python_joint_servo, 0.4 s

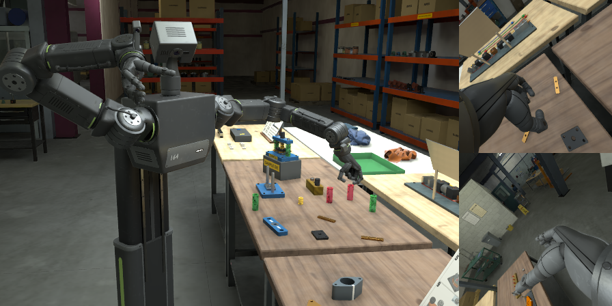R joints 43 131 0 138 -98 68 -9, 382 -365 642, 96 14 -24, 6 -95 -30, 81, tips 13 -10 103, 18 89 104, 3 90 105, -11 90 102, -24 88 86. L joints 44 87 -56 94 69 -63 65, 452 526 208, -10 -26 -96, -63 -73 26, 18, tips 14 -18 91, 14 -61 91, 5 -37 63, -9 -33 55, -18 -33 50. Torso joints 874. Base. Camera 1108 -1033 714, -60 76 -23, 79 62 0
right.servo_j([0.749, 2.284, -0.007, 2.413, -1.718, 1.194, -0.162])
right.gripper.move(0.081)
right.move_thumb(0.013, -0.010, 0.103)
right.move_index(0.018, 0.089, 0.104)
right.move_middle(0.003, 0.090, 0.105)
right.move_ring(-0.011, 0.090, 0.102)
right.move_little(-0.024, 0.088, 0.086)
left.servo_j([0.767, 1.514, -0.982, 1.647, 1.206, -1.095, 1.138])
left.gripper.move(0.018)
left.move_thumb(0.014, -0.018, 0.091)
left.move_index(0.014, -0.061, 0.091)
left.move_middle(0.005, -0.037, 0.063)
left.move_ring(-0.009, -0.033, 0.055)
left.move_little(-0.018, -0.033, 0.050)
torso.move(0.874)
base.move(0.000, 0.000, 0.000)

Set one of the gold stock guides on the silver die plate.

right.servo_j([0.753, 2.283, -0.009, 2.414, -1.719, 1.195, -0.162])
left.servo_j([0.044, 1.291, -0.303, 1.499, 1.406, -1.076, 1.153])
left.gripper.move(0.019)
left.move_thumb(0.014, -0.017, 0.091)
left.move_middle(0.005, -0.036, 0.062)
left.move_ring(-0.009, -0.034, 0.055)
